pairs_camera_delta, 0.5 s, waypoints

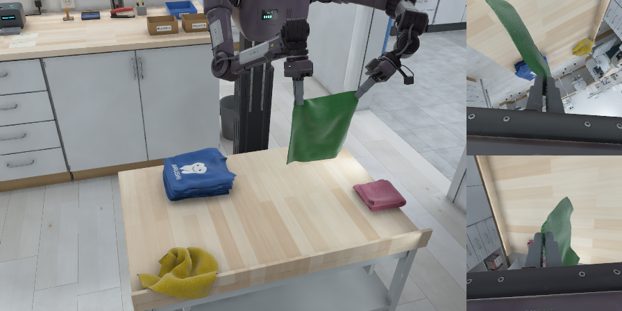R 202 -168 1324, 8 97 23, -25 -20 95, 4. L 395 -193 1365, -69 71 9, -1 12 -99, 5. Base. Camera 1713, 2 -82 -56

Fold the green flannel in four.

R: position x=+7 y=-3 z=+11 rotation rx=-0.4 ry=+0.0 rz=-0.1 grip=-4 | L: position x=+8 y=-3 z=+11 rotation rx=+0.5 ry=-0.9 rz=-0.4 grip=+2
